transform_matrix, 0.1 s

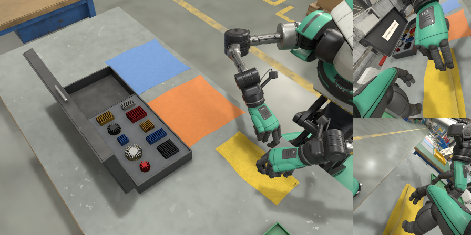R 541 -28 101, 0 0 -100, 4 100 0, 50, tips 15 14 125, 24 80 126, 6 79 126, -10 41 66, -21 39 59. L 624 89 115, 2 -1 -100, -60 80 -2, 50, tips 15 -14 125, 24 -79 126, 7 -80 125, -10 -40 66, -22 -39 60. Base. Camera 1171 340 1003, -38 -52 -76, -79 61 -2
right matrix: -0.999 0.038 0.002 0.541 0.038 0.999 0.003 -0.028 -0.002 0.003 -1.000 0.101; gripper: 0.050; thumb: 0.015 0.014 0.125; index: 0.024 0.080 0.126; middle: 0.006 0.079 0.126; ring: -0.010 0.041 0.066; little: -0.021 0.039 0.059
left matrix: -0.803 -0.596 0.020 0.624 -0.596 0.803 -0.011 0.089 -0.009 -0.021 -1.000 0.115; gripper: 0.050; thumb: 0.015 -0.014 0.125; index: 0.024 -0.079 0.126; middle: 0.007 -0.080 0.125; ring: -0.010 -0.040 0.066; little: -0.022 -0.039 0.060
base: 0.000 0.000 0.000

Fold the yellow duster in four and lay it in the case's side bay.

right matrix: -1.000 0.031 0.002 0.541 0.031 1.000 0.003 -0.020 -0.002 0.003 -1.000 0.094; thumb: 0.015 0.015 0.125; ring: -0.010 0.040 0.066; little: -0.021 0.040 0.059
left matrix: -0.867 -0.497 0.007 0.638 -0.498 0.867 -0.001 0.081 -0.006 -0.004 -1.000 0.110; index: 0.024 -0.079 0.125; middle: 0.007 -0.079 0.125; ring: -0.010 -0.040 0.065; little: -0.021 -0.039 0.059
